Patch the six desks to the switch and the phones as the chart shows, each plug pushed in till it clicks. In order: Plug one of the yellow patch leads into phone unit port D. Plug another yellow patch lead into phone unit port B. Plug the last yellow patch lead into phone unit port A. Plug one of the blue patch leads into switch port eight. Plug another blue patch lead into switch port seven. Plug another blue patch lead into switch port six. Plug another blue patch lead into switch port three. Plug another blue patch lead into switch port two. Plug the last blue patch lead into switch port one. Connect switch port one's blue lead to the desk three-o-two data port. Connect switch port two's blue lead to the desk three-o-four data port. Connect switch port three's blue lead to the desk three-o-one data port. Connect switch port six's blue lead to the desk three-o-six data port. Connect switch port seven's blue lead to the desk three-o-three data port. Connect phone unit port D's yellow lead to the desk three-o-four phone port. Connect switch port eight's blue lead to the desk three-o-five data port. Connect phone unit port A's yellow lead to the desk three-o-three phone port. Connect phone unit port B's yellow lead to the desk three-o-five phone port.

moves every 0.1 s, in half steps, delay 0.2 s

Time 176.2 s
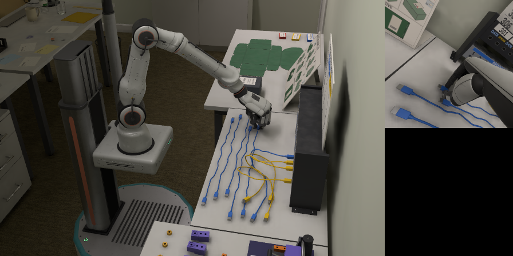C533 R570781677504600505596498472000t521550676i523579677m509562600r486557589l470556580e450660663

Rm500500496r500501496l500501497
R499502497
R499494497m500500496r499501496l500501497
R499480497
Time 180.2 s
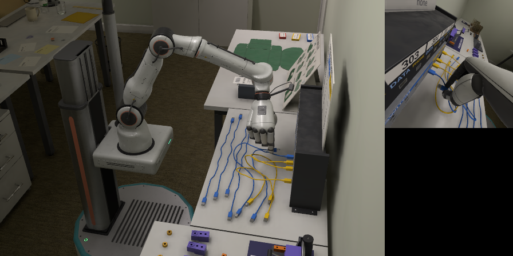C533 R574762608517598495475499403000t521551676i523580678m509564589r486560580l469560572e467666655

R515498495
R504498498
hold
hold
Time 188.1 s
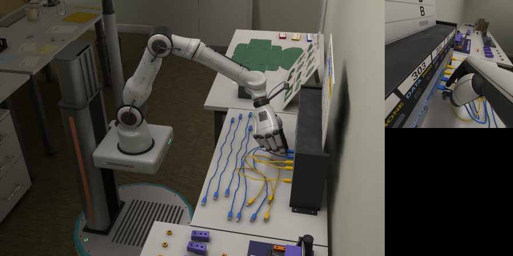C533 R585763605547588488477499403005t521547676i522586678m509562603r486557594l470556582e465665655

hold
R489480502
R475462506t500497500i499503500
R454446513500498500500t500491500i499509500
R437446521499494502500t500486500i499514500
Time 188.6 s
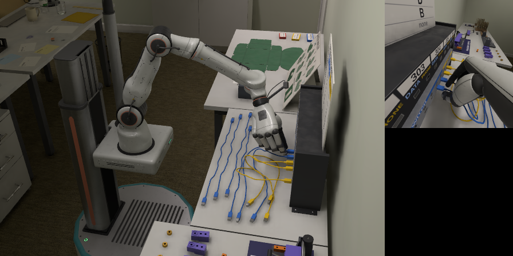C533 R584760605547587488476499403005t521547676i522585678m509562605r486557594l470556584e464665655

R434458534497482505500
R436478545495470508500i500507500
R443492549495466511500
R447496549495464511500
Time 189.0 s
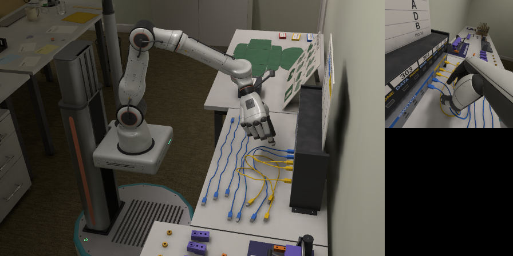C533 R571751612546588491486497401025t521534676i521599678m509562605r486557594l470556584e448659657

R455500549494464510500
R459500550494464510500
R467500552495464511500
R473498549496464510500
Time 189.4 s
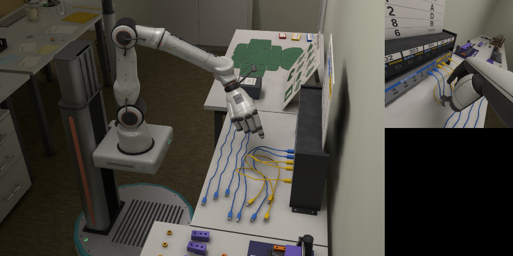C533 R560750623541591498513491401027t521533676i522600678m509562605r486557594l470556584e431657659

R480500551496464510500
R486500552495464511500
R492502554494464510500
R495502553495464508500
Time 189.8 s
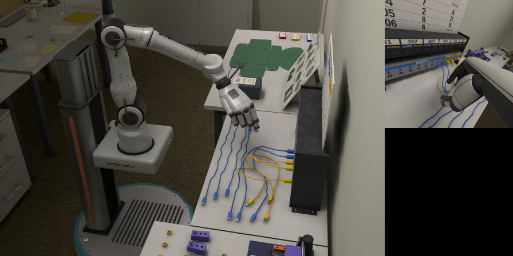C533 R554751635534594503540489409027t521533676i522600678m509562605r486557594l470556584e420657659

R494502551496464510500
R494500551495464511500
R495500553496464510500
R496500554496464510500
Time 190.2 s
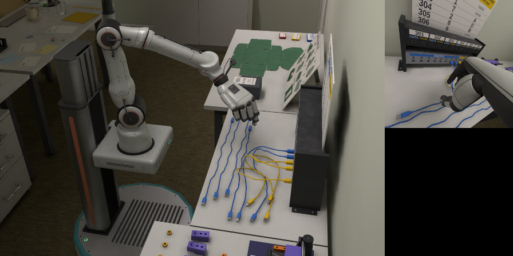C533 R553751646525597506564489424027t521533676i522600678m509562605r486557594l470556584e416658658

R496502552495464508500
R497504553495464508500
R501516550496464510500
R509534549496466510500
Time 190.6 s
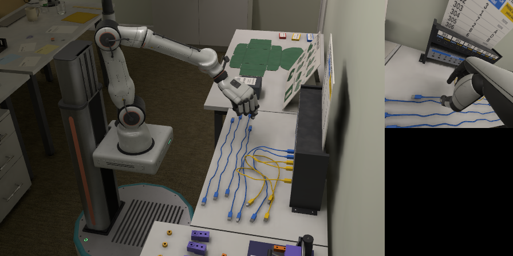C533 R551752659516599506583490444027t521533676i522600678m509562605r486557594l470556584e414658657

R523558543496468510500
R531578536496468510500
R530572524498478506500
R520552513501488503500
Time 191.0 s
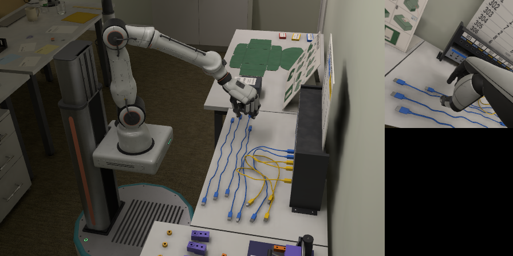C533 R554762669506600505595495468027t521533676i522600678m509562605r486557594l470556584e422657658

R510526504503494499500
hold
R499500497501500498500
hold
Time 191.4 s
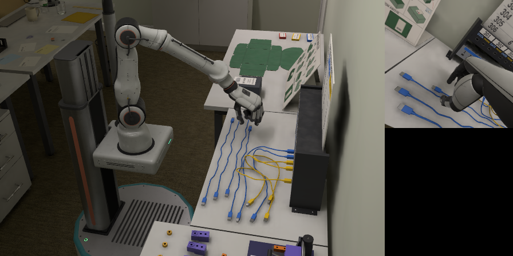C533 R558771672503600505597498477027t521533676i522600678m509562605r486557594l470556584e433657660

hold
R498498499
hold
R499502497t500506500i499495500
R500510496t500511500i500489500
R502516494t500512500i500488500
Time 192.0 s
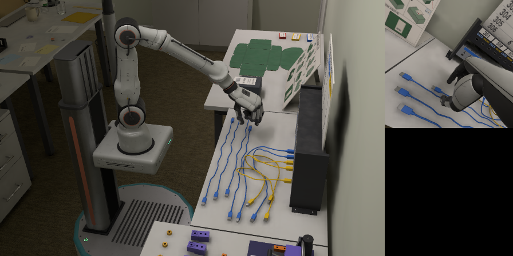C533 R558771672504600505597497477027t521533676i522600678m509562605r486557594l470556584e433657660

R503518492t500510500i501487500
R503516492t500510500i500494500
R503516492t500503500i501494500
R502512494t500503500
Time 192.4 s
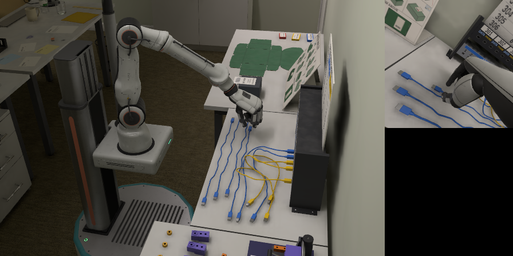C533 R558774671504600505597498477008t521545676i522587678m509562605r486557594l470556584e435657660

Ri500497499r500500499
R498502499t501508498i501491497m500500498r500500497l500500498
R498506499t500501500i500499500m500499500r500500499l500500501
R498512499t501506498i501494498m500500498r500500498l500500499
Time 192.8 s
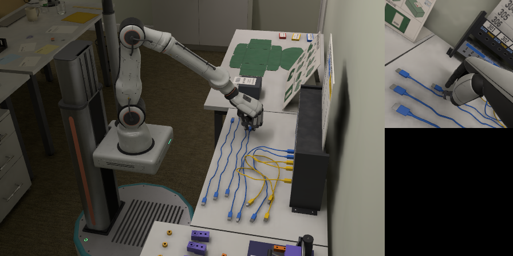C533 R559777670504600505597498477000t521550677i523581678m509562605r486557594l470556584e437657660

R499512497t501511496i502489496m500500495r500500496l501501497
R498510499t500498501i500503501m500500501r500500501l501500501
R498508499
Rt499495502m500500503l500500502
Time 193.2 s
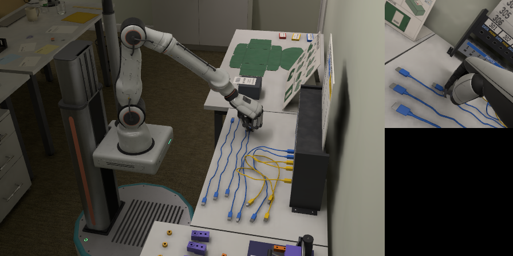C533 R559780669504600505597497477000t522557675i524574676m509562602r486557591l470556582e439658660

Ri499503501m500500501l500500501
R498500499
hold
Rt500498501
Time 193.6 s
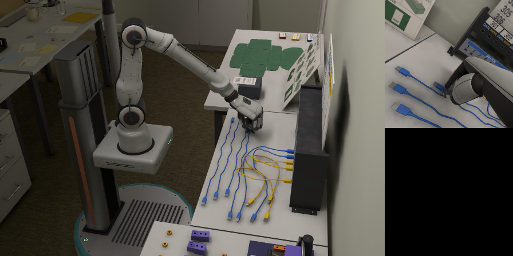C533 R559781669504600505597498477000t521553676i523580678m509562605r486557594l470556584e439658660

R498500499498498499500t500492501i500505500
R498498499t500487501i499508500
Rt499486500
R498498499t499489500
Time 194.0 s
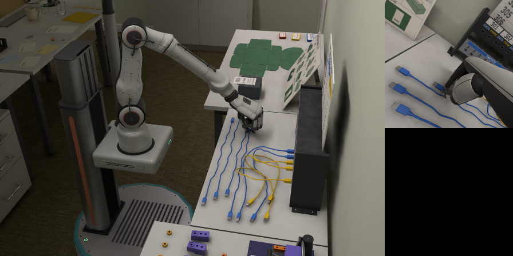C533 R559781669504600504597497478001t522551677i523583678m509562605r486557594l470556585e439658660

R499498502
Rt500497500
R500498507
R501498513t501501500
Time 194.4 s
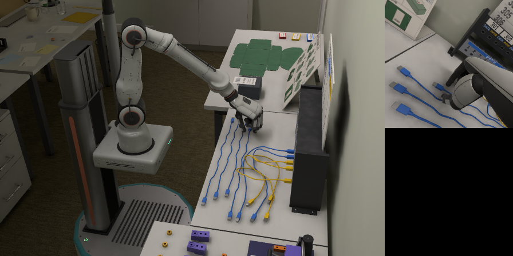C533 R559780670504600504597497478016t521538677i522589678m509562605r486557594l470556585e439658660

R502498515t501504500
R502498515t501505500
R501500513t500505500
R501500506
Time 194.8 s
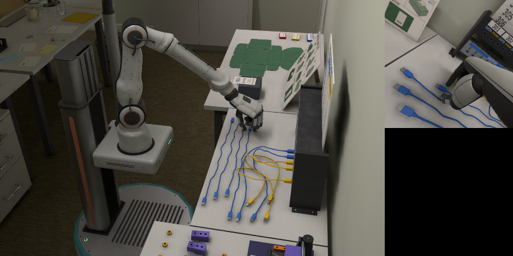C533 R559780673504600504597497478014t521540677i522589678m509562605r486557594l470556585e440658661

R501502503
hold
R498504499
hold
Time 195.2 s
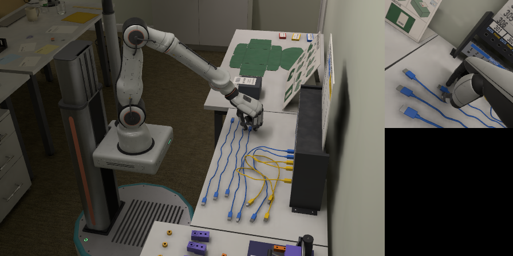C533 R560781674504600504597497478011t521543677i522589678m509562605r486557594l470556585e441658661

Rt501501500
hold
hold
Rt501505500i501494500
hold
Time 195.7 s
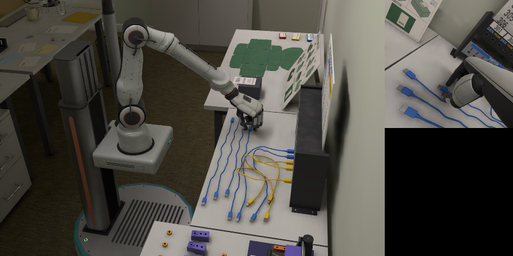C533 R560781674504600504597497478010t521544677i522589678m509562605r486557594l470556585e441658661

Rt501505500i501494500
Rt500506500i500494500
Rt500506500i500494500
Rt500506500i500494500
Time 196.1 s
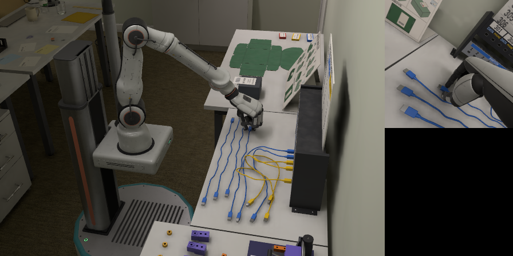C533 R560781674504600504597497478004t521547677i523582678m509562605r486557594l470556585e441658661

Rt501506498i501495498
Rt501514495i502488495m500500497r500500497l500500497
Rt502521493i503481492m500499495r500500496l501500496
Rt502522492i503481492r500500496l501501496
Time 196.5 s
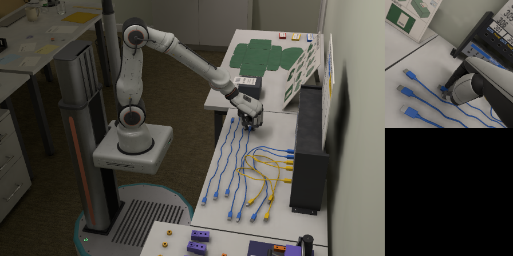C533 R560780674504600504597497478001t521548677i523579679m509562605r486557594l470556584e441658661

Rt502522493i503481493m500500495r500500496l501501496
Rm500500495r500500496
Rr500501496l501501497
Rm500500496r500501496l500501497
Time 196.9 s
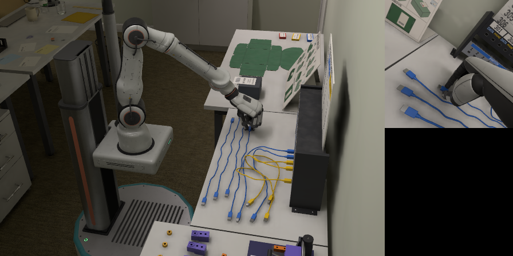C533 R560781674504600504597497478000t521549677i523578678m509561599r486557588l470557579e441658661

Rm500500496r500501496l500501497
R499496497
R499486497m500501496r499501496l500501497
R498470496500502500500
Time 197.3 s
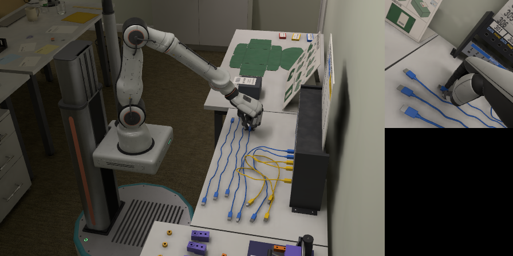C533 R560781674504600504597497478000t521549677i523578678m509562594r486558583l470558575e441658661

R493454496501508498500
R488450492501516498500t503521493m500502498r500502499
R480456487501528498500
R476462482501536498500
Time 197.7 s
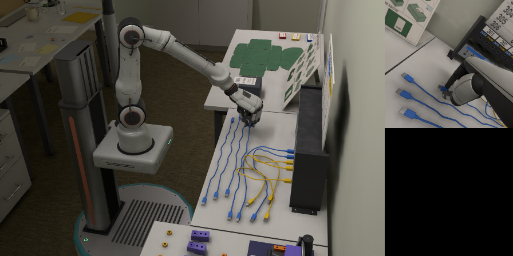C533 R559774674505600505596496473000t520549677i523578678m509563591r486559580l469559573e436657660

R477464481501536498500
R478466479503536499500
R478472474503538499500
R476478471500538500500
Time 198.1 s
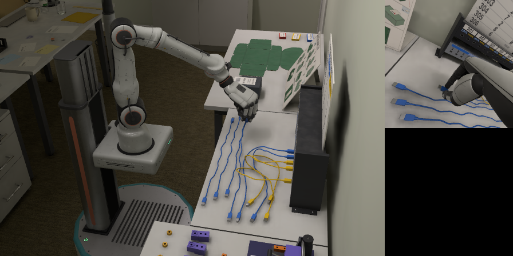C533 R555765670508600505586495450001t520549677i523578678m509565589r486560580l469559573e429657659

R479482466500538500500
R481486462503538499500
R482492458503538499500
R481494455500536500500
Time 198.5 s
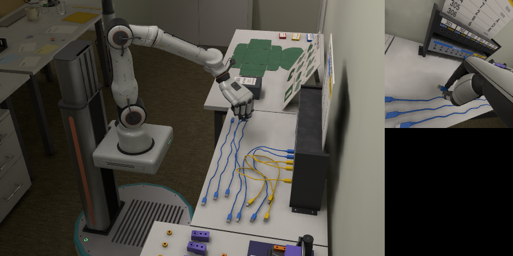C533 R550760663511599504569495427001t520549677i523578678m509565589r486560580l469559573e425657658

R481496452500538500500
R483498452501538498500
R483500452501538498500
R484500450500538500500
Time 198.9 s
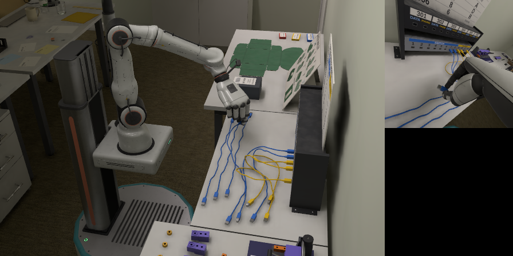C533 R546759654514599503546496411001t520549677i523578678m509565589r486560580l469559573e425657658

R487500449500538500500
R497500448501536498500
R512502444501538498500
R532504438503538499500
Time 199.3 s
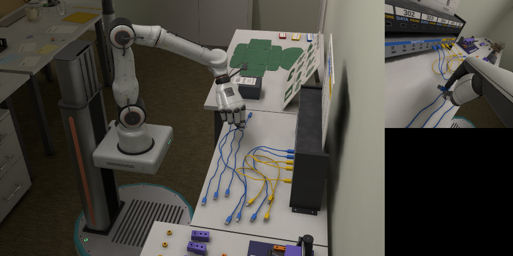C533 R544759643516599500519497402001t520549677i523578678m509565589r486560580l469559573e428657659

R555508433503536499500
R571510433501532498500t504521493r499501499
R582510438498528499500
R578508448498522499500
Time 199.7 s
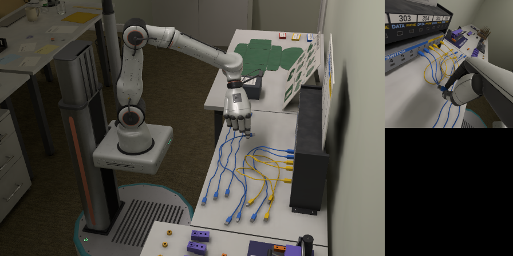C533 R552760630516599499492500400001t520549677i523578678m509565589r486560580l469559573e441658660

R561508460499516497500
R536504478499508497500
R513500491
hold
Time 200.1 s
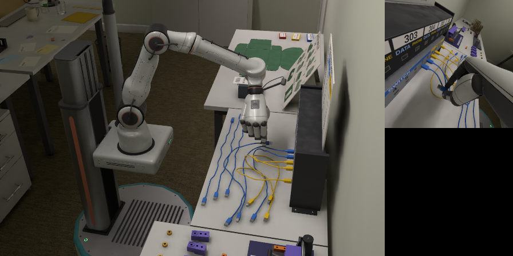C533 R567762619516599497477500403001t521549677i523578678m509565589r485561580l469559573e461664658

hold
hold
hold
R512498496498502499500
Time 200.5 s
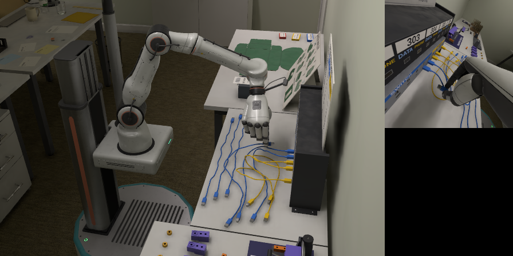C533 R568762619517599496477500403001t521549677i523578678m509565589r485561580l469559573e463664658

R527496491498504499500
R546498487500506500500
R556498483501506498500
R548498483501506498500
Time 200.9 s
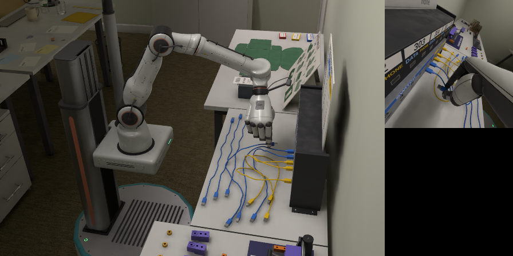C533 R573762618517598495475499403001t521549677i523578678m509565589r485561580l469559573e466666658

R534498488
R516498494
hold
R498496499
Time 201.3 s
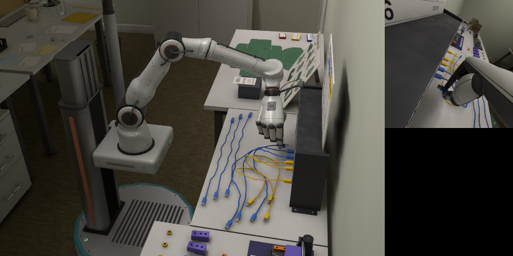C533 R582762615517598495471500404001t521549677i523578678m509565589r485561580l469559573e476671657

hold
hold
R504498498
R512498496
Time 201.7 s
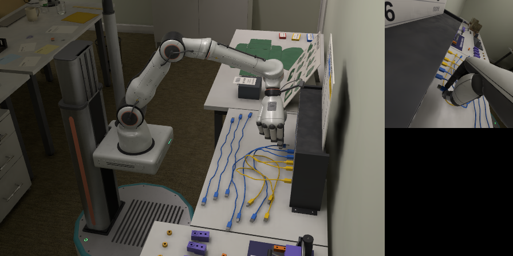C533 R583762615517598495472500404001t521549677i523578678m509565589r485561580l469559573e477672657

R518498495
R518500495
R515498495
R511498498
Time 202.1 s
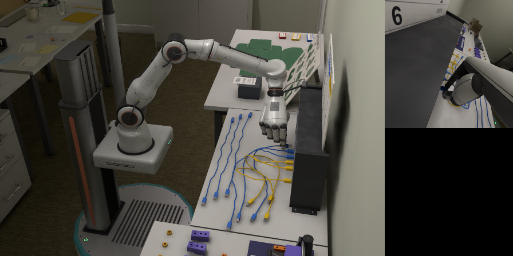C533 R586762614517598495471500404001t521549677i523578678m509565589r485561580l469559573e479673656

R508498498
R507498497
R504498498
R501498498
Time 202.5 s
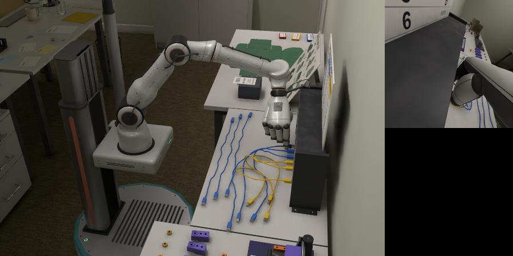C533 R589762613517598495472500404001t521549677i523578678m509565589r485561580l469559573e481675656

hold
hold
R503498499
R506498499
R507498497
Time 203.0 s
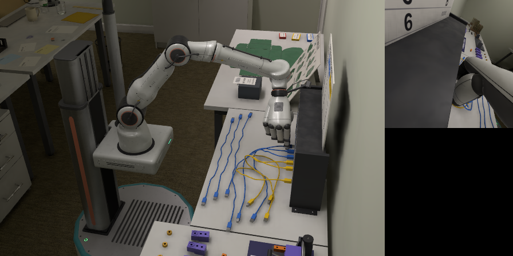C533 R589762613517598495471500404001t520550677i523579678m509565589r485561580l469559573e482676656

R507498497
hold
Rt506521493
hold
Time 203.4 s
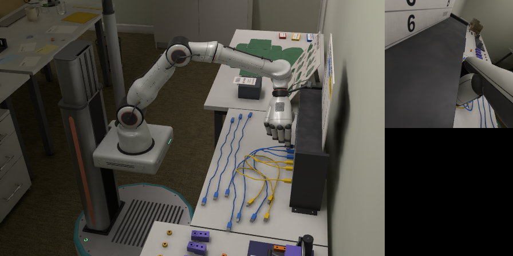C533 R590762613517598495471500404001t520550676i523579678m509565589r485561580l469559573e483676656

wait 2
Rt505516496i503485495
R500498500t502505499i501495499
Rt500499500i500501500
Rt500499500
Rt500498499i499502499
Rt500498500
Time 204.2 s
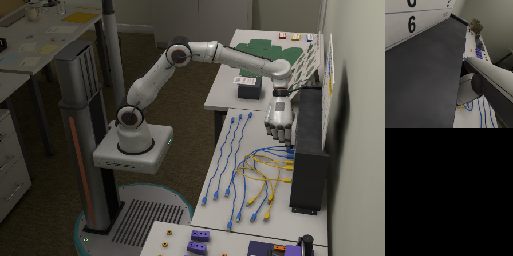C533 R590761613517598495471500404002t520549677i523580679m509565589r485561580l469559573e483676656

Rt501496500i499506500m500499502r500499502l500499502
Ri499506500m500501505r500498506l501498505
Rt501499500m499499507r500498505l500498504
Rt501502500i499505500m499498510r500498509l501498507
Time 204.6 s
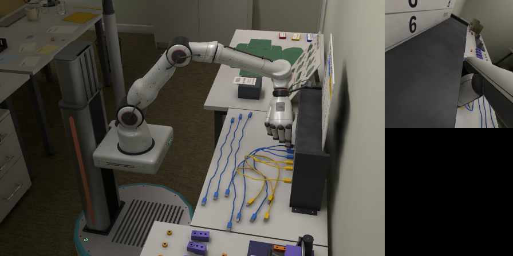C533 R590762613517598495472500404006t520546677i522582678m510564590r485560580l469559573e483676656

Rm499498506l501499506
R494500498499500494500i499505501m500501505r500499507l501499506
R488502500496498488500m500500503r500500503
R483502501494498480500m499500503r500500502
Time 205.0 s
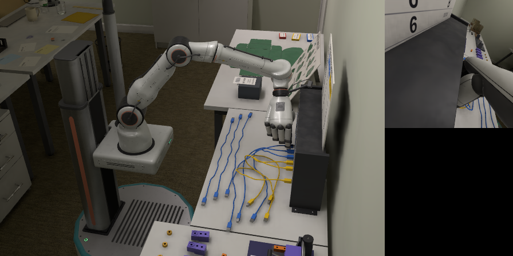C533 R590762613517598495472500404006t521546677i522584677m509562600r486557590l469556581e483676656

R479504503493496474500i499506502m499500503r500500501l501500501
R478506505492496471500m499500502
R478506505494496472500t500503500i500502501m500499502
R483506504495496478500t500505500i501495500
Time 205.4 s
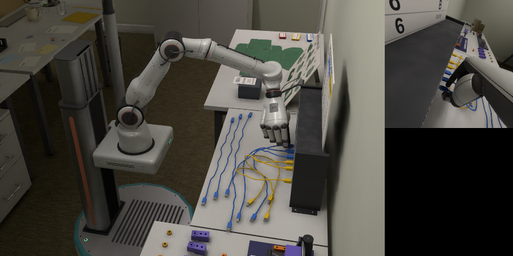C533 R589762614531595491474499403007t521546677i522586678m508563603r486557593l469555584e475670657

R488502504497498486500t500505500i501493499
R493500503498500492500t500505500i501493500m499500500
Rt500505500i501494500
Rt500504500i501495500
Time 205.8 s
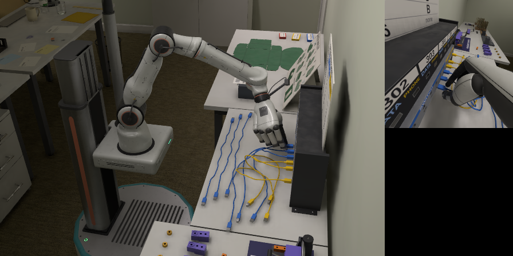C533 R586763615546588488476500403001t521550677i523584678m508562605r486557594l470555585e466666658

Rt500505500i500499500m501500500
Rt501505498i501493497m501500499r500500499l500500499
Rt501511496i501486495m501500496r500500496l501500496
Rt502515495i502481494m501500495
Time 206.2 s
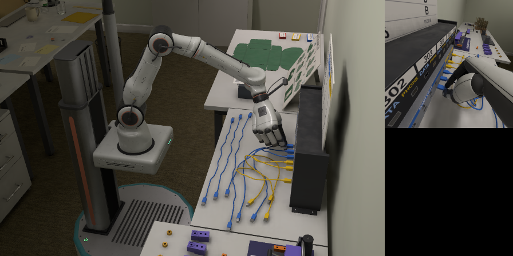C533 R586763615547587488476500403000t521554677i524581679m508562605r486557594l470555585e466665658

Rm501500495r500500496l501501496
Rt502518494i503481493m500500495r500500496l501501496
R500498500t502521493i504479492m500500496r500501496
R503496499m500500496r500501496l501501497
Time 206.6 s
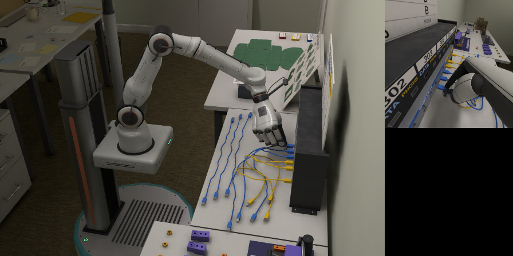C533 R586763615547587488476500403000t521555677i523578678m509562600r486557589l470556581e466666658

R506496499m500500496r500501496l500501497
R511496498m500500496r500501496l500501497
R514498500m500500496r500501496l500501497
R519498500
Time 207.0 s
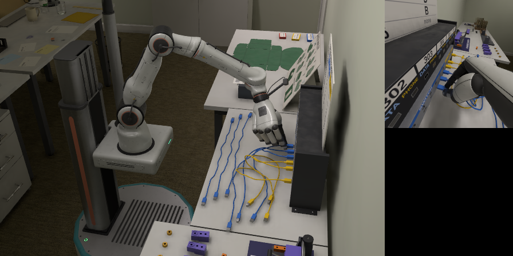C533 R586763614547587488476500403000t521556677i524578679m509562595r486558584l470557576e466666658

R521496501m500501497r499502498l500501498
R519498500
hold
Rt503520493m500501499r500502499
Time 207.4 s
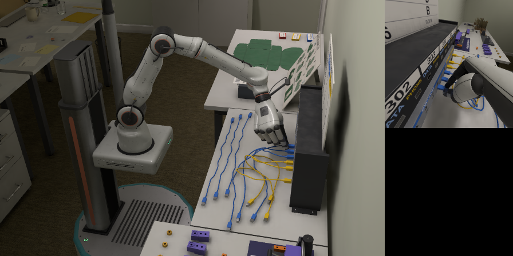C533 R588763614546588488475500403000t520556677i523578679m509562591r486559581l469558573e468667658

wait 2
R507498500
R500498500
R498500499t502513495i502485494m500500503r500499502l501499502
R500498500t501501498i500497498m500499506r500498504l501498508
